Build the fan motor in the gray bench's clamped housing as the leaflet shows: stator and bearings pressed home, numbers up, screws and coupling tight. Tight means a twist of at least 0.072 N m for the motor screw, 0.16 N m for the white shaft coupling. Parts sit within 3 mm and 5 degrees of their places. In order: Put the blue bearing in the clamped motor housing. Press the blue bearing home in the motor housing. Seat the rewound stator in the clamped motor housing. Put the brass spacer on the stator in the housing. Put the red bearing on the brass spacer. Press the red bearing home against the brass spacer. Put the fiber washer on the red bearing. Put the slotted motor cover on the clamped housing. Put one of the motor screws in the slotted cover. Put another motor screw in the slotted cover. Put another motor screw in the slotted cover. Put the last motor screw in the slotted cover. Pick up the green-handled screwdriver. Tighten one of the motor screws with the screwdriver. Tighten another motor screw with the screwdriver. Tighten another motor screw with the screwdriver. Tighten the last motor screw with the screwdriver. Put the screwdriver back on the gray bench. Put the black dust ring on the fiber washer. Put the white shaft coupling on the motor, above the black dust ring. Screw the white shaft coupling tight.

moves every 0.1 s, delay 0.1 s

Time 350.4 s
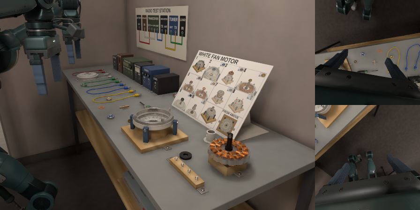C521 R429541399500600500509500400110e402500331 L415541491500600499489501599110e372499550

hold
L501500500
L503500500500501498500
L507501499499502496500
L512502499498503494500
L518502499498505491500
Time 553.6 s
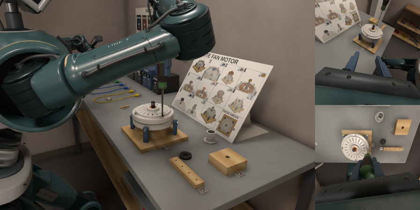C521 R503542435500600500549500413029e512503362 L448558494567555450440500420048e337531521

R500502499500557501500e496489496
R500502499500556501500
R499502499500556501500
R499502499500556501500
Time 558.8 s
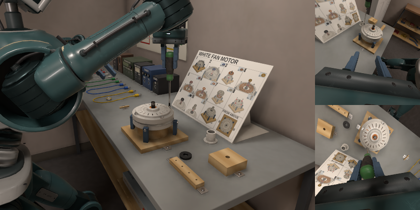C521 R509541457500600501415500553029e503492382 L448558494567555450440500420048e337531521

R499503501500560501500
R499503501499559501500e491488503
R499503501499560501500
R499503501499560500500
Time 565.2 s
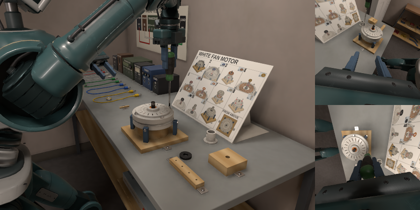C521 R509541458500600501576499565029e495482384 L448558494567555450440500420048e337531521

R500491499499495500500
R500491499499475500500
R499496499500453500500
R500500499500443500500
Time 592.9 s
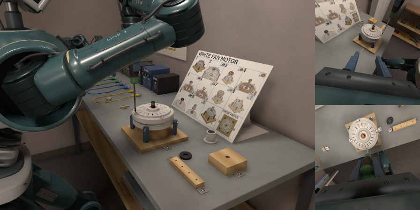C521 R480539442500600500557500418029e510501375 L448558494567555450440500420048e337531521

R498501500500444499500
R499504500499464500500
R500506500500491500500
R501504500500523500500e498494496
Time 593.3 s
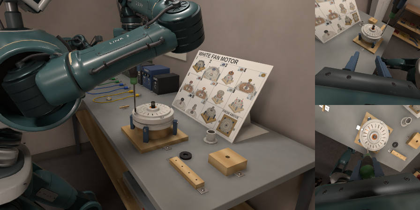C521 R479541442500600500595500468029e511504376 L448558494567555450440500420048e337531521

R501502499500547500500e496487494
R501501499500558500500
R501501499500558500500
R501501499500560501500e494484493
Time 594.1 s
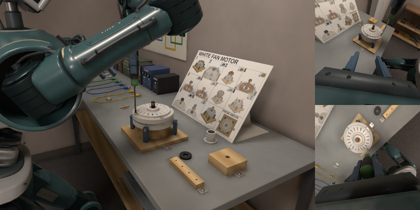C521 R480541441500600500470500405029e506491371 L448558494567555450440500420048e337531521

R499501498500559500500
R499502499500560500500
R499502499499559500500
R499502499499559500500
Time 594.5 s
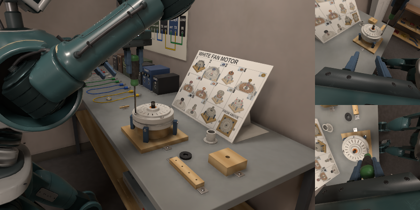C521 R480541441500600501407500462029e502484369 L448558494567555450440500420048e337531521

R499502499500560500500
R498502499500559500500
R498502500499559500500e482480500
R499502500499559500500
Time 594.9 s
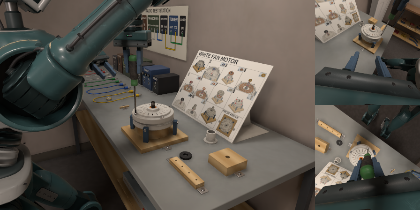C521 R479541441500600501418499557029e496477368 L448558494567555450440500420048e337531521

R499502500499559500500
R499502500499559500500e477481503
R499503500499559500500
R499503500499560500500
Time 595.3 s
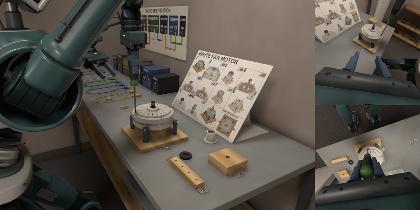C521 R479541441500600501480499598029e486469368 L448558494567555450440500420048e337531521

R500503501499556500500
R500503500498535500500e489493506
hold
hold
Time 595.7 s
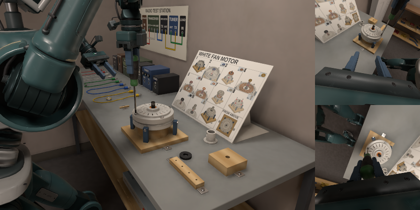C521 R478541442500600501543499590029e481465369 L448558494567555450440500420048e337531521

hold
R500496499
R500491499499495500500
R500491498499475500500
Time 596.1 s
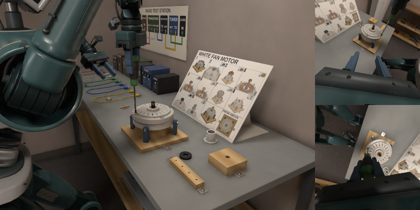C521 R479540442500600500543500590029e481465369 L448558494567555450440500420048e337531521

R500497499500453500500
R500500499500443500500
R501500499500441500500e522517499
R501500499500440500500
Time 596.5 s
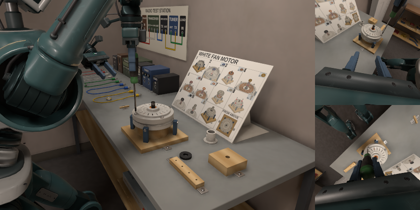C521 R479538441500600500477500597029e490472368 L448558494567555450440500420048e337531521

R501501500500441500500
R501501500500441500500
R501500500500440500500e516518501
R501500500500440500500
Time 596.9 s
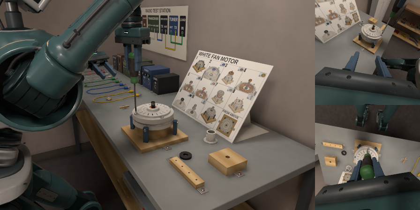C521 R479539441500600500411500545029e498480368 L448558494567555450440500420048e337531521

R501500500500440500500
R501500501500441500500e513518504
R501501501500440500500
R501500502500440500500
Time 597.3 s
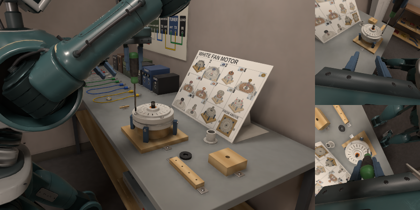C521 R480539441500600500409501459029e504488370 L448558494567555450440500420048e337531521

R501500501499441500500e509516506
R500501501499441500500
R499501502500441500500
R500500502500441500500e506515506
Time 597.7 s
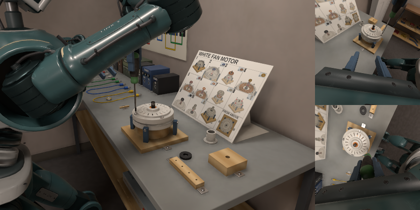C521 R480539441500600500473500404029e508496373 L448558494567555450440500420048e337531521

R500500502500440500500
R499500501500441500500
R499501501500441500500e503510506
R498501501500441499500e500501502
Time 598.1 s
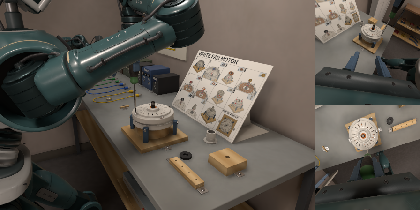C521 R480539442500600500557500418029e510502375 L448558494567555450440500420048e337531521

R498501500500444499500
R499503500499465500500
R500506500499491500500
R500505500500522500500e499494495
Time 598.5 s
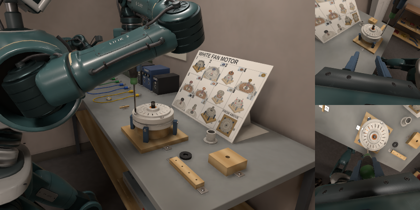C521 R479541442500600500595500468029e511504377 L448558494567555450440500420048e337531521

R501502499500546500500e496486493
R501501499500558501500
R501501499500560501500
R501501499500560500500e494484493
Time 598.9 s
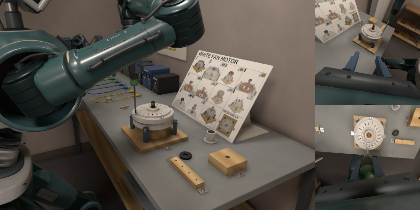C521 R480541442500600500554500416029e509498374 L448558494567555450440500420048e337531521

R500501498500559500500
R500501498500559500500
R500501498500559501500e491484494
R500501498500559501500
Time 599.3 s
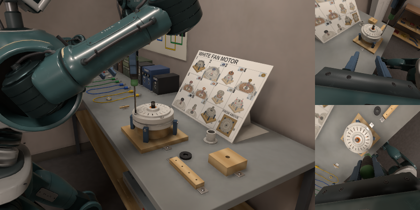C521 R480541441500600500470500404029e506491371 L448558494567555450440500420048e337531521

R499501498500560500500
R499501499499560500500
R499502499499559500500
R499502499500560500500
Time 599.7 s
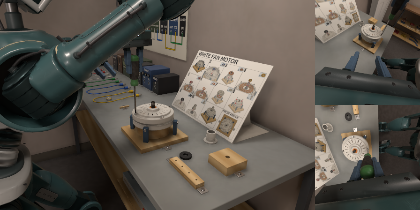C521 R480541441500600500408500462029e501484369 L448558494567555450440500420048e337531521

R499502499500560500500
R499502499499560500500
R498502500499559500500e483480500
R498502500499559500500
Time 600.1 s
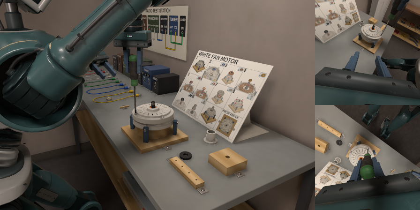C521 R479541441500600501412499547029e496477368 L448558494567555450440500420048e337531521

R499502500499560500500
R499502500499560500500e477481502
R499502500499559500500
R499503500499559499500
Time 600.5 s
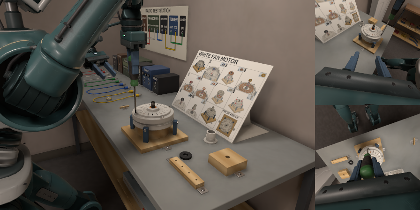C521 R479541441500600501481499598029e486469368 L448558494567555450440500420048e337531521

R500503500499555500500
R500503500498534500500
R500503500498513500500e498499504
hold
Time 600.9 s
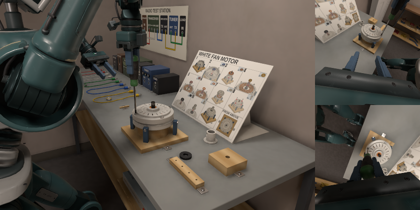C521 R478541442500600501543499590029e480465369 L448558494567555450440500420048e337531521

hold
R500496498
R500491498499495500500
R500491498499475500500
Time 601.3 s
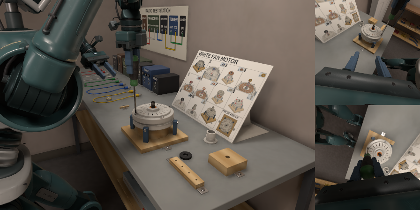C521 R479540441500600501543500590029e481465369 L448558494567555450440500420048e337531521

R500496499500453500500
R501500500500442500500
R501501499500440500500e522517499
R500500499500440500500
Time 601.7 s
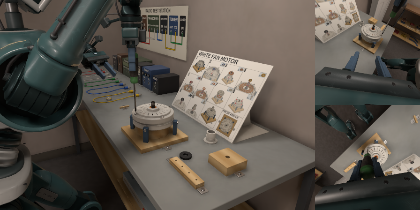C521 R479539441500600500477500597029e490472368 L448558494567555450440500420048e337531521

R500500499500440500500
R501500500500441500500
R502501500500441500500e516518502
R502501501500440500500
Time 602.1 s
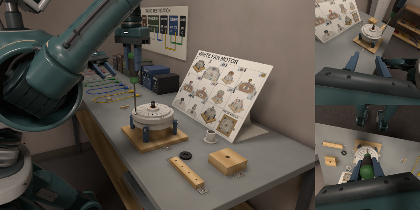C521 R479539441500600500410500544029e498480368 L448558494567555450440500420048e337531521

R501500501500441500500
R501500501500441500500
R501500501500440500500e511517504
R501500501500441500500
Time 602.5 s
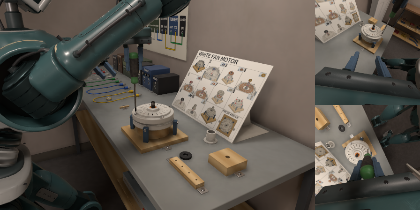C521 R480539441500600500409500459029e504488370 L448558494567555450440500420048e337531521

R500500501500440500500
R500501501499441500500e508516507
R500501502499441500500
R499500502500441500500
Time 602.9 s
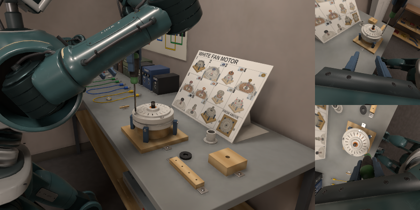C521 R480539441500600500473500404029e508495373 L448558494567555450440500420048e337531521

R499500502500440500500e506515507
R499501501500440500500
R499501501500440500500e503510505
R499501500500440500500e500502503
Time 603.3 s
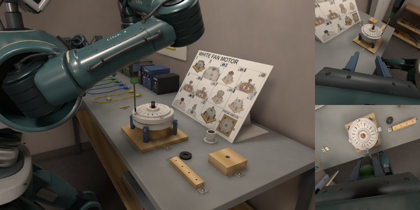C521 R480540442500600500557500418029e510502375 L448558494567555450440500420048e337531521

R499500500500444499500
R499503500500465499500
R499506500500490500500
R500505500500522500500e498494497
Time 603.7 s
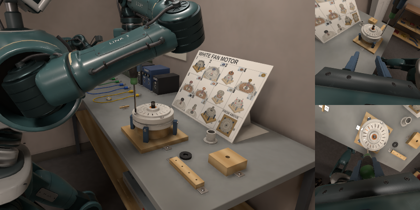C521 R479541442500600500595500468029e511504376 L448558494567555450440500420048e337531521

R501502500500547500500e496487494
R501501499500558501500
R501501499500559501500
R501501499500559501500e494484493
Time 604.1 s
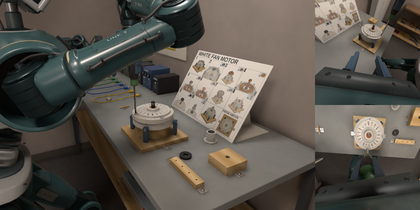C521 R480541442500600500555500416029e509498374 L448558494567555450440500420048e337531521

R501501499500560501500
R500501498500561500500
R500501498500560500500e491483494
R500501498500559500500
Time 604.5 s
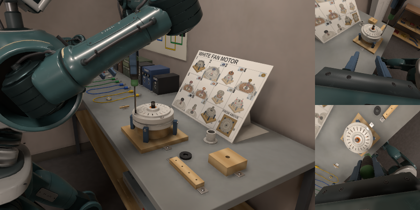C521 R480541441500600500470501405029e506491371 L448558494567555450440500420048e337531521

R499501498500559500500
R499501499500559500500
R499501499499560500500
R499502499499559500500
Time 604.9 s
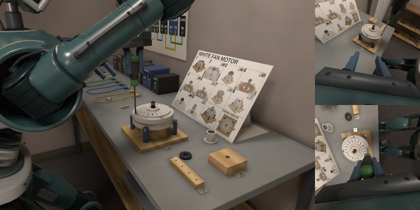C521 R480541441500600500407500463029e502484369 L448558494567555450440500420048e337531521

R499502499500559500500
R499502499500560500500
R499502499499560500500e482480499
R499502500499560500500
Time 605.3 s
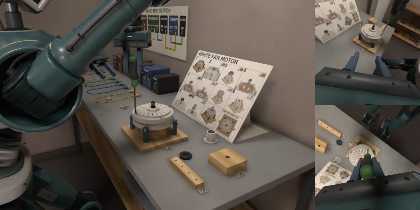C521 R479541441500600501412499547029e496477368 L448558494567555450440500420048e337531521

R499502500499559500500
R499502500499559500500
R499502500499559500500e475480504
R499502500499559499500
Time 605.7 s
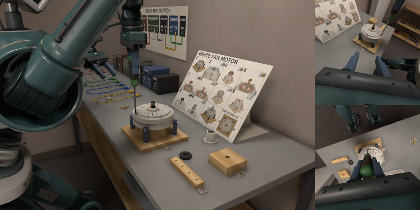C521 R479541441499600501481499598029e487469368 L448558494567555450440500420048e337531521

R500502500498556499500
R500502500498535500500e490494505
R501502499499513500500
hold
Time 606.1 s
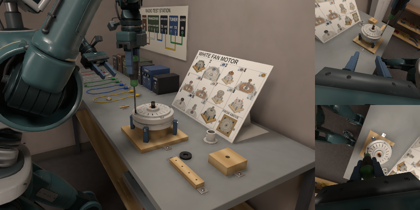C521 R479541442500600501543499590029e481465369 L448558494567555450440500420048e337531521

hold
R500496499
R500491499498495499500
R500491499498475499500
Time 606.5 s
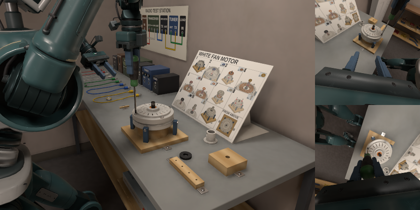C521 R479540441500600501543499590029e481465369 L448558494567555450440500420048e337531521

R500496500500453500500
R500500499500443501500
R501501498500441501500
R500500499500440500500e520518499
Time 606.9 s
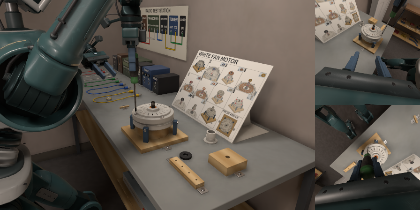C521 R479539441500600500478500597029e491472368 L448558494567555450440500420048e337531521

R501500500500440500500
R501500500500441500500
R502501500500440501500e517518501
R501501500500441501500
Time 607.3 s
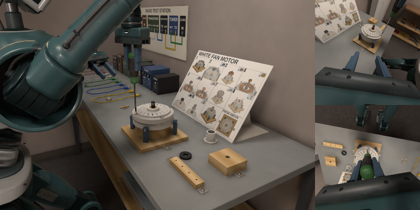C521 R479539441500600500410500544029e498480368 L448558494567555450440500420048e337531521

R501500501500441500500
R501500501500440500500
R501500501500441500500e511517504
R501500501500441500500
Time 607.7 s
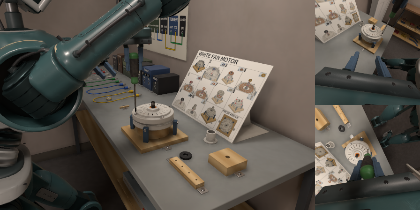C521 R480539441500600500409500459029e504488370 L448558494567555450440500420048e337531521

R500500502500440500500
R500501502500440500500e509516506
R500501502500440500500
R499500501500441500500
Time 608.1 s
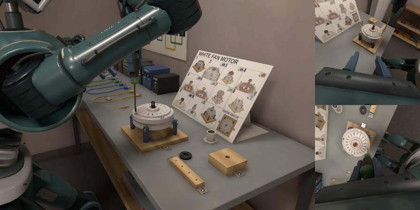C521 R480539441500600500474500403029e508495373 L448558494567555450440500420048e337531521

R499500501500441500500e505515507
R499501501500440500500
R499501501500440500500e503510506
R499501501499440500500e501503503
